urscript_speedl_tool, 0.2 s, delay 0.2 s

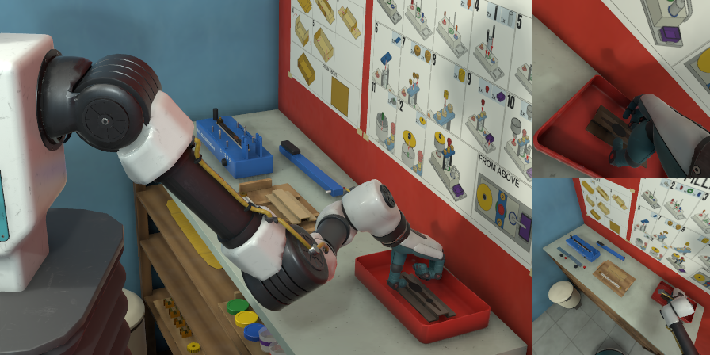R 277 840 1343, 5 100 -3, 92 -4 40, 24, tips 17 20 107, 17 73 108, 6 44 74, -10 41 66, -21 39 59. Base. Camera 859, 0 42 91, 100 0 0

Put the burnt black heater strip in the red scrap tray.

speedl(in_tool([0.167, -0.047, -0.062, 0.00, 0.00, 0.00]), a=5)
rq_move(191)
set_thumb([0.000, 0.000, 0.000])
set_index([0.000, 0.000, 0.000])
set_middle([0.000, 0.000, 0.000])
set_ring([0.000, 0.000, 0.000])
set_little([0.000, 0.000, 0.000])
set_base([0.000, 0.000, 0.00])
